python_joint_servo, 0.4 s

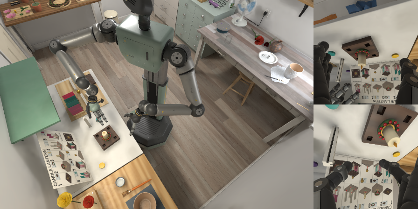R joints 75 54 -107 121 -47 -42 55, 487 -204 984, 44 8 -90, 3 99 10, 50, tips 0 -35 145, 23 98 133, 0 33 147, -23 103 129. L joints 24 41 -57 124 -55 -52 -14, 403 47 969, 35 -37 -86, 76 65 4, 126, tips 0 76 145, 23 -74 147, 0 -74 147, -23 -74 147. Torso joints 923. Base. Camera 819 434 2105, -49 -21 -84, -44 90 3
right.servo_j([1.302, 0.944, -1.866, 2.106, -0.824, -0.738, 0.957])
right.gripper.move(0.050)
right.move_thumb(0.000, -0.035, 0.145)
right.move_index(0.023, 0.098, 0.133)
right.move_middle(0.000, 0.033, 0.147)
right.move_ring(-0.023, 0.103, 0.129)
left.servo_j([0.415, 0.713, -0.999, 2.159, -0.955, -0.916, -0.246])
left.gripper.move(0.126)
left.move_thumb(0.000, 0.076, 0.145)
left.move_index(0.023, -0.074, 0.147)
left.move_middle(0.000, -0.074, 0.147)
left.move_ring(-0.023, -0.074, 0.147)
torso.move(0.923)
base.move(0.000, 0.000, 0.000)

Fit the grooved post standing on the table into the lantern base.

right.servo_j([1.387, 0.931, -1.814, 1.928, -1.158, -0.447, 1.290])
right.gripper.move(0.051)
right.move_index(0.023, 0.103, 0.128)
right.move_middle(0.000, 0.034, 0.146)
right.move_ring(-0.023, 0.103, 0.130)
left.servo_j([0.415, 0.713, -0.999, 2.160, -0.957, -0.916, -0.244])
